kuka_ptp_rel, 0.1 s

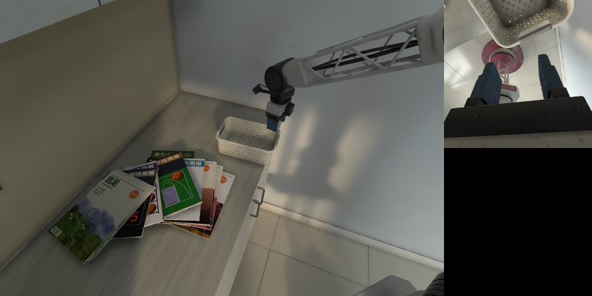R joints -12 -1 17 108 -4 54 -18, 693 134 210, 4 -5 -100, 54 -84 6, 53. Camera 100 603 781, 66 -28 -69, -39 -92 1

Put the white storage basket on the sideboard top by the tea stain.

PTP_REL {A1 -1.50, A2 0.87, A3 0.13, A4 -0.83, A5 -0.72, A6 -0.60, A7 -2.10}
GRIP(50.1)
